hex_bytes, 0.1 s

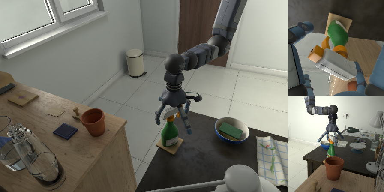R 81 557 557, 0 100 0, -91 0 -42, 121, tips 0 -66 147, 115 0 129, 0 71 147, -115 0 129. Base. Camera 745, -5 62 79, 100 8 0

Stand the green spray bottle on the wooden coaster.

8007FF7DA80080080035A8008008008008008008007EC7FF800800800800800800
